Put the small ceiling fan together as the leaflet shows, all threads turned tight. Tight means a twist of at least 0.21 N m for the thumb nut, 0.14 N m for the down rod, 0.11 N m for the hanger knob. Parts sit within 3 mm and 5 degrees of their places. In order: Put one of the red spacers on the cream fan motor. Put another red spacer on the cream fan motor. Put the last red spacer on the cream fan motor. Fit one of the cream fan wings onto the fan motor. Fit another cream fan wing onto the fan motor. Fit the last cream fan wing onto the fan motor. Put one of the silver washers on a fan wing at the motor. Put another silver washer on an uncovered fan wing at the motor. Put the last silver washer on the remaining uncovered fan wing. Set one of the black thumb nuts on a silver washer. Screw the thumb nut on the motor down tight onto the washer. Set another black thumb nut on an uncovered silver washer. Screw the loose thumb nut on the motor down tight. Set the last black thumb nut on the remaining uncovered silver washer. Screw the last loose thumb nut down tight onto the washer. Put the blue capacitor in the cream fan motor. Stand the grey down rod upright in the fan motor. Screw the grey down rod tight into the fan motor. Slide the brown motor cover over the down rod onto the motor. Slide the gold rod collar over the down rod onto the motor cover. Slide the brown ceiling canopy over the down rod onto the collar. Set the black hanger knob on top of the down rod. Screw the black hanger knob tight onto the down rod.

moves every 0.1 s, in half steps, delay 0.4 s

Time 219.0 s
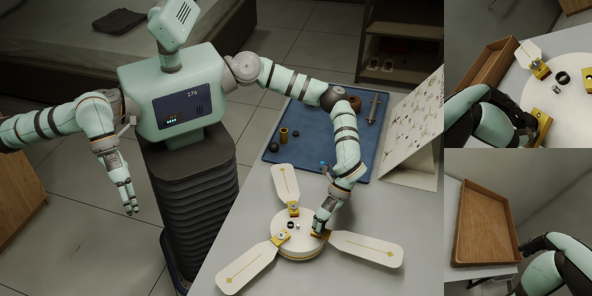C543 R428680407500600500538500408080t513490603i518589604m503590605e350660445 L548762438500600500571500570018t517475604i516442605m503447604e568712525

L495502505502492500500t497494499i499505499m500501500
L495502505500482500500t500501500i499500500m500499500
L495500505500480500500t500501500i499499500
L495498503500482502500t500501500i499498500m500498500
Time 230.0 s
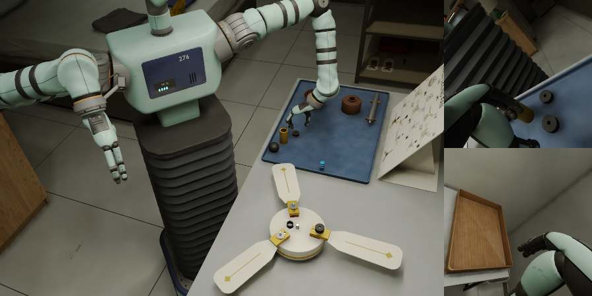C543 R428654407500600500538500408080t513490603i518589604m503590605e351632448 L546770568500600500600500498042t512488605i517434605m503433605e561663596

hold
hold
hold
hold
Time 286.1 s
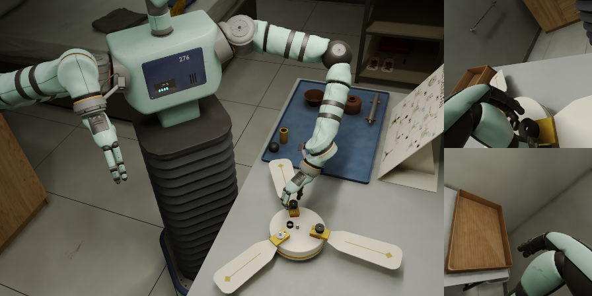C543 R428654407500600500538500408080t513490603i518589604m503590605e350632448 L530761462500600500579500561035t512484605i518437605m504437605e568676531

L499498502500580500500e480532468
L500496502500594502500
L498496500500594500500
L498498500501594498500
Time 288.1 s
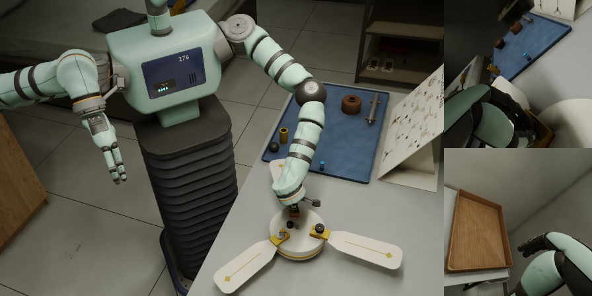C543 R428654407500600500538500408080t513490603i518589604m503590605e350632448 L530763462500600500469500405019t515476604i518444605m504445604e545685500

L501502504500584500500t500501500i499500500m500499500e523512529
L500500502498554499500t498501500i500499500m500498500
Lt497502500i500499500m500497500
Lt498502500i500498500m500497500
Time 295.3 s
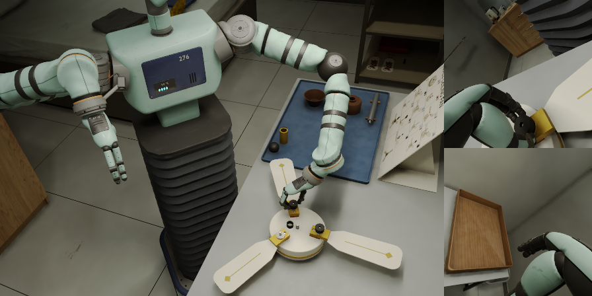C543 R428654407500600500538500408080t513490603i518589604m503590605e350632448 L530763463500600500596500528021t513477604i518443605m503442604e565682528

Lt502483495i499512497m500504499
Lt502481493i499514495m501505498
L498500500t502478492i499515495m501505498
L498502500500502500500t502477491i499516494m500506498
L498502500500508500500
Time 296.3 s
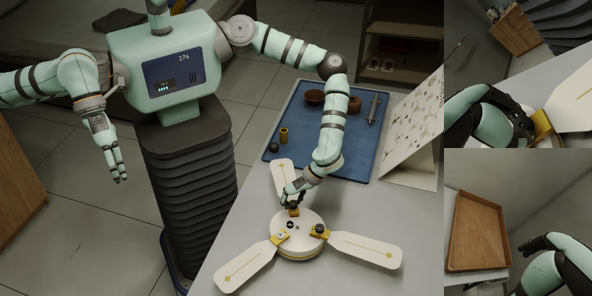C543 R428654407500600500538500408080t513490603i518589604m503590605e350632448 L530763463500600500598500521019t514476604i517444605m503444604e565682526

L499502502501528498500
L499502504t491478491m501502499
L499502504500504500500
L499502504t489479491i501517494
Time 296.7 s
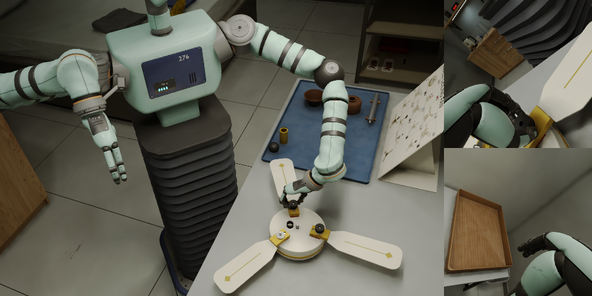C543 R428654407500600500538500408080t513490603i518589604m503590605e350632448 L530763462500600499599500486017t520475603i516444605m503446603e561684520

hold
L499502504500506500500t488479491
L499502504500520500500
L497502505500526500500t488479491
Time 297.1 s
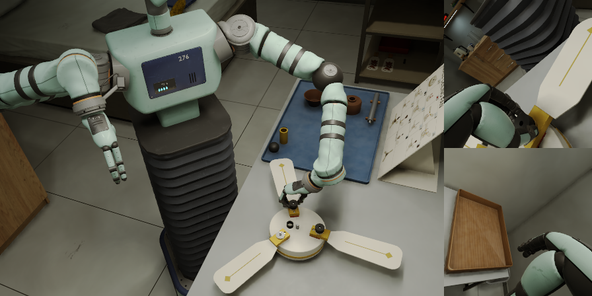C543 R428654407500600500538500408080t513490603i518589604m503590605e350632448 L530763462500600500598500482017t521474603i516443605m503446603e560685519

hold
hold
hold
L499500506500492500500t496487496i500511497m501500500
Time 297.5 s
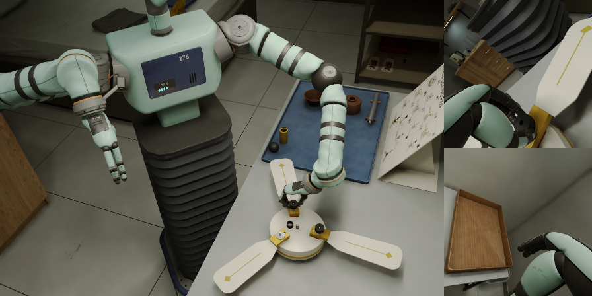C543 R428654406500600500538500408080t513490603i518589604m503590605e350632448 L530763462500600500596500472018t515475603i517443605m503447603e559685517

L499498506502482500500t499498500i500502500m500501500e506496509
L499498506502480500500t500501500i500499500m500499500
L499496506500482500500t501501500i500498500m500499500
L499496506500486498500t501501500i500498500m500498500
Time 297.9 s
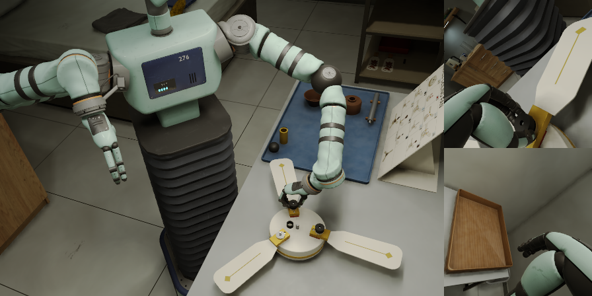C543 R428654407500600500538500408080t513490603i518589604m503590605e350632448 L530763462500600499597500474018t514476603i517443605m503447603e559685517

L499494504500490500500t501502500i500497500m500497500
Lt500506500i500495500m500493501
Lt499507500m500491501
Lt498505500m500494501
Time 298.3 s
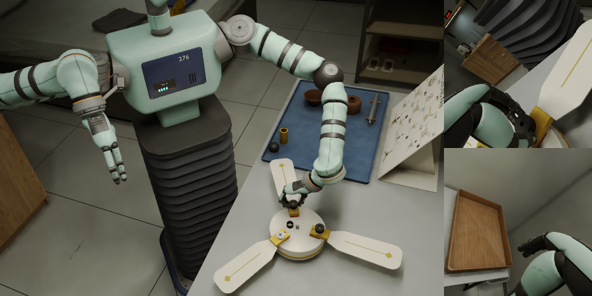C543 R428654407500600500538500408080t513490603i518589604m503590605e350632448 L530763462501600500599499488023t514479604i517441605m503445603e561684520

hold
Lt499496501i501502501m500502501
L500498502500498500500t499490501i501508501m500508501
L500498502500490500500t500496500i500504500m500504500
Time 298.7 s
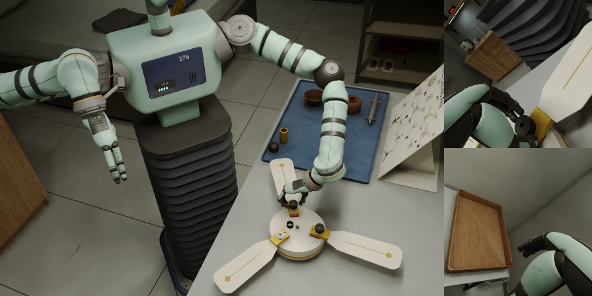C543 R428654407500600500538500408080t513490603i518589604m503590605e350632448 L530762463500600500600500490035t514485604i517437605m503437604e561684520

L499498502500456498500t500491498i500506498m500503499
L499496502498428499500t500498500i500504500m500502500e527482545
L500494502498450500500t500501500i500504500m500504500
L499496502i500498500
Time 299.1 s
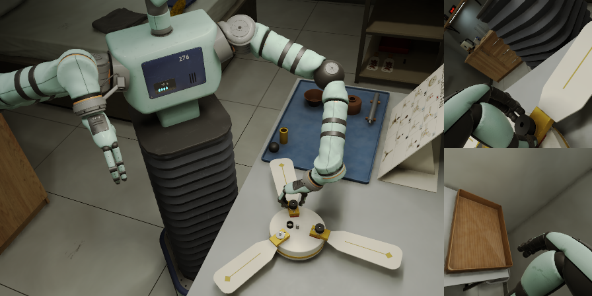C543 R428654407500600500538500408080t513490603i518589604m503590605e350632448 L530762463500600500600500493025t513479605i518441606m503442605e562684521

Lt501498499i500503499m501500500
L500498500500502500500t502486497i499509498m501503499
Lt502479494i499514496m501505498
Lm500506497
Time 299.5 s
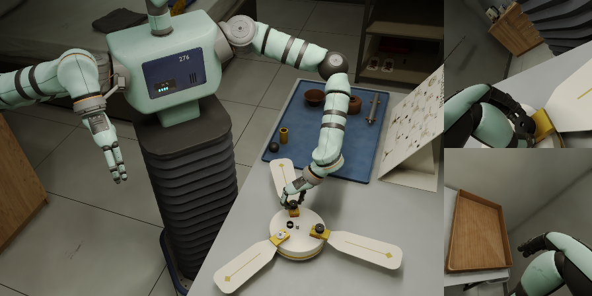C543 R428654407500600500538500408080t513490603i518589604m503590605e350632448 L530762463501600500596499527024t512480605i518443606m503444605e565681527

L499500502t502481494i499514496m500506498
L499502502t502480493i499515495
L499502502500506500500t502478492i499516495m500507498
L498504500500514500500t502476491i499517494m500508497
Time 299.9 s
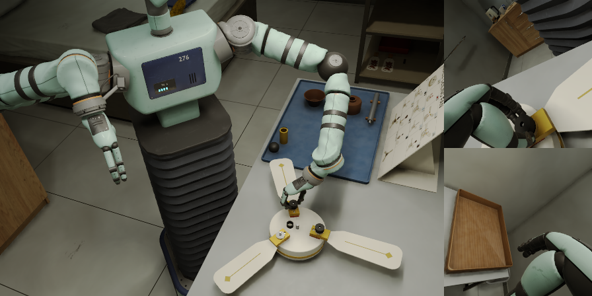C543 R428654407500600500538500408080t513490603i518589604m503590605e350632448 L530762463501600500597499526020t513477604i518444605m504444605e565681527

L500504500500530500500t502475491i499517494
L500502500500546500500t502475490
L498504500500554500500t501475490
L499502502500552500500
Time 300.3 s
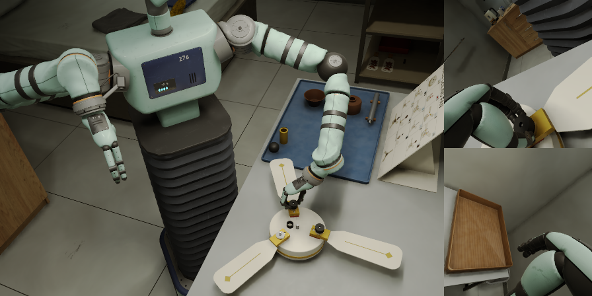C543 R428654407500600500538500408080t513490603i518589604m503590605e350632448 L530763463500600500598500521019t513477604i518445605m503445605e565682526

L499502504500534500500t499475491i500518494m501504499
Lt496476491
hold
Lt494476490i501519493
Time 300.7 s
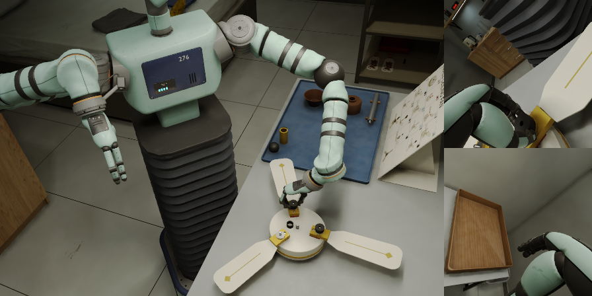C543 R428654406500600500538500408080t513490603i518589604m503590605e351632448 L530763462500600500599500485018t517476604i516444605m503447604e561685519

L499502506501504498500
L499502506501516498500
L499502506500526500500t493476490
L499502506500520500500e490500482
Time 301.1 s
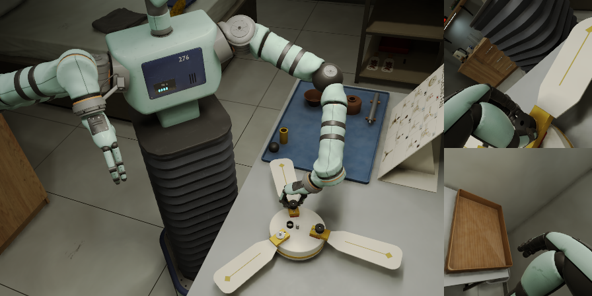C543 R428654407500600500538500408080t513490603i518589604m503590605e350632448 L530763462500600499598500480018t518476604i516444605m503448604e560685518

hold
Lt491476490
hold
hold
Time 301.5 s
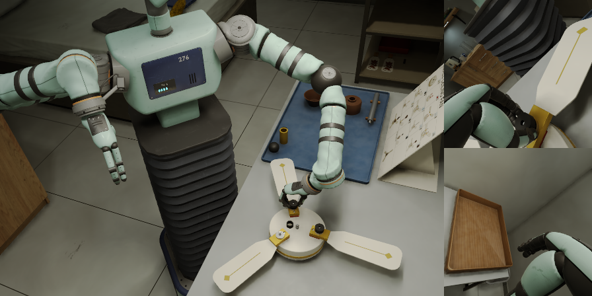C543 R428654406500600500538500408080t513490603i518589604m503590605e350632448 L530763462500600500595500469017t517476604i516444605m503449604e558685515

hold
Lt490476490m500501499
L501502506500498500500t496486496i501512497m500501500
L499502506500488500500t499497500i500502500m500501500
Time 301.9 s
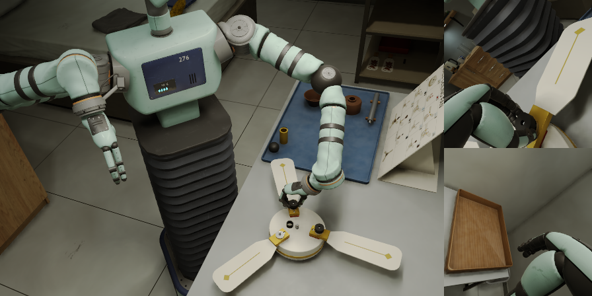C543 R428654407500600500538500408080t513490603i518589604m503590605e350632448 L530763462500600500595500468017t516476604i516444605m503449604e558685515

L499502506500480500500t501501500i500499500m500499500
L501502506500480500500t501501500i500498500m500498500
L501500506500484500500t501501499i500498500m500497500
L501498504500490500500t501501499i500497500m500497500
L499494502500494500500t500507500i500493500m500491501
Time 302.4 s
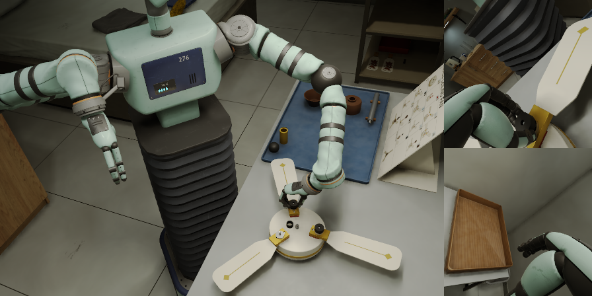C543 R428654407500600500538500408080t513490603i518589604m503590605e350632448 L530763462500600500597500475019t515478605i516443605m503448604e560685517

L499488502t498509500i501492500m501487501
L500482502t497507501i501496500m501490501
L500476502i501499500m500495500
L502470510500504500500t498502500i501499500
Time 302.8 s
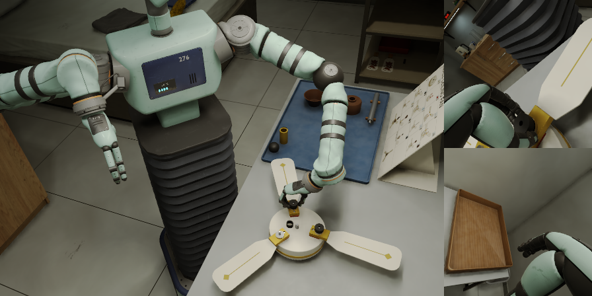C543 R428654407500600500538500408080t513490603i518589604m503590605e350632448 L530763462500600500599500486024t516479604i516440605m503445604e561684519

L514468525500514500500
L527470547500526500500
L540478573500532502500e521474538
L547488594500536502500e524474550
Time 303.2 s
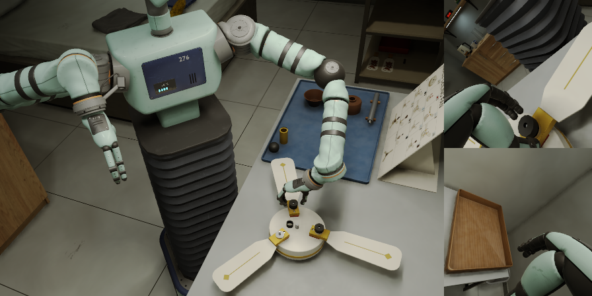C543 R428654407500600500538500408080t513490603i518589604m503590605e350632448 L530759463500600500599500486040t513487605i517434605m503434605e562682521

L548498610502538501500
L544504619502538501500
L539506622502538500500
L531508624502538500500
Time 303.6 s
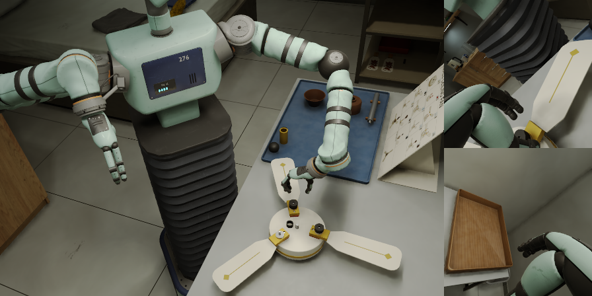C543 R428654407500600500538500408080t513490603i518589604m503590605e350632448 L537754475500600499594500467042t513488604i518433605m503434605e567676530

L523512626502540501500
L515514626504540499500
L509514625504538499500
L501516627502538500500
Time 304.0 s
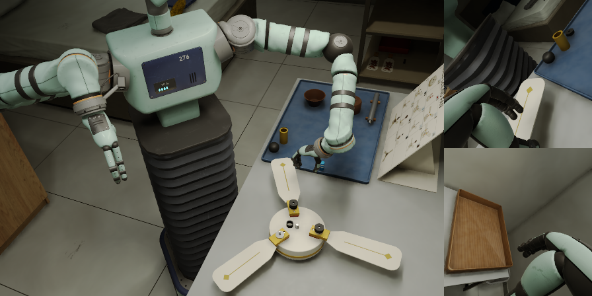C543 R428654407500600500538500408080t513490603i518589604m503590605e350632448 L547755500499600500581500441042t513488604i518433605m503434605e572671546

L491518627500538500500
L482520625500538500500e494478546
L473522621502536500500e493488541
L463524615502536500500e493500539
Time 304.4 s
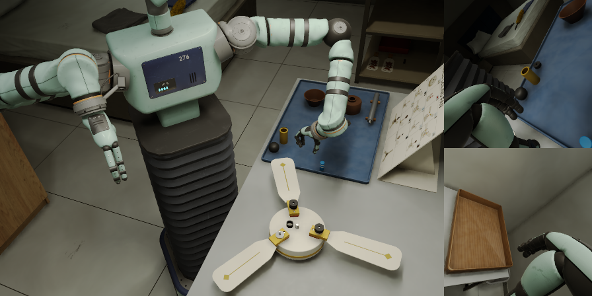C543 R428654407500600500538500408080t513490603i518589604m503590605e350632448 L550759528500600501560501420042t513488604i518433605m503434605e572667561

L457526607500534500500e493510530
L454526591498532499500
L455528572498526499500
L462526550500520500500
